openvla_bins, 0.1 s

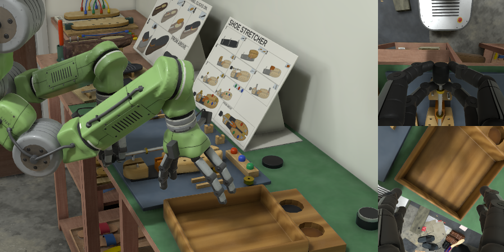R 15 124 1313, 19 85 50, 82 14 -56, 126, tips 18 -74 147, 18 74 147, -18 74 147, -18 -74 147. L -193 78 1560, -2 90 43, -38 -40 83, 21, tips 19 18 145, 18 -19 146, -18 -8 145, -18 8 145. Base. Camera 816, 2 -90 -43

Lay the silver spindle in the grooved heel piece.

128 128 128 128 128 128 255 128 128 128 128 128 128 128 128 128 128 128 128 128 129 129 127 127 130 12 128 128 128 128 128 128 128 128 128 128 128 128 128 128 128
